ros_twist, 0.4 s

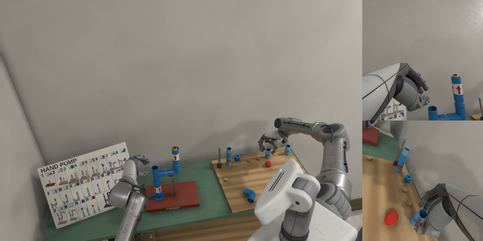R 654 -659 66, 0 1 -100, 96 27 0, 39, tips 14 23 134, 26 78 135, 7 78 135, -11 43 71. L 764 30 299, 25 -76 -59, -76 23 -61, 12, tips 16 -37 134, 26 -64 135, 6 -65 135, -11 -44 71. Base. Camera -209 504 1300, 67 -46 -58, -60 -80 -6

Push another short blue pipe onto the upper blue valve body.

right_twist: {linear: {x: -0.001, y: 0.000, z: -0.002}, angular: {x: 0.00, y: 0.00, z: 0.00}}
right_gripper: {position: 0.032}
right_thumb: {thumb_x: 0.003, thumb_y: 0.011, thumb_z: 0.000}
right_index: {index_x: 0.000, index_y: -0.009, index_z: 0.000}
right_middle: {middle_x: 0.000, middle_y: -0.009, middle_z: 0.000}
right_ring: {ring_x: 0.000, ring_y: 0.000, ring_z: 0.000}
left_twist: {linear: {x: 0.000, y: 0.000, z: 0.000}, angular: {x: 0.00, y: 0.00, z: 0.00}}
left_gripper: {position: 0.012}
left_thumb: {thumb_x: 0.000, thumb_y: 0.000, thumb_z: 0.000}
left_index: {index_x: 0.000, index_y: 0.000, index_z: 0.000}
left_middle: {middle_x: 0.000, middle_y: 0.000, middle_z: 0.000}
left_ring: {ring_x: 0.000, ring_y: 0.000, ring_z: 0.000}
cmd_vel: {linear: {x: 0.000, y: 0.000}, angular: {z: 0.000}}
